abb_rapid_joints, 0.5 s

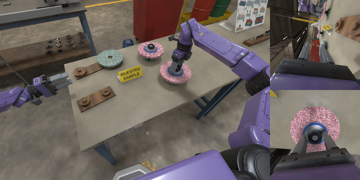R joints 92 62 92 82 52 116 -44, 556 -399 102, 0 0 -100, 43 -90 0, 56. L joints 111 43 30 79 73 -78 -21, 605 173 135, 25 -97 0, 0 0 -100, 36. Torso joints 711. Base. Head -17 52. Camera 122 -22 570, 58 -18 -79, -29 -96 0
T_ROB_R: MoveAbsJ [92.4,61.8,92.1,82.1,52.0,115.8,-44.0], vmax, fine, tool0;
T_ROB_R: g_MoveTo 56.2;
T_ROB_L: MoveAbsJ [110.7,42.8,30.5,79.0,72.6,-77.7,-21.4], vmax, fine, tool0;
T_ROB_L: g_MoveTo 35.9;
Set_torso [711.2];
Set_base [0.0,0.0,0.0];
Set_head [-16.9,52.3];

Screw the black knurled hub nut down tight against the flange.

T_ROB_R: MoveAbsJ [97.7,61.7,84.8,82.0,56.5,112.6,-115.3], vmax, fine, tool0;
Set_base [0.1,0.0,0.0];
Set_head [-16.8,52.2];
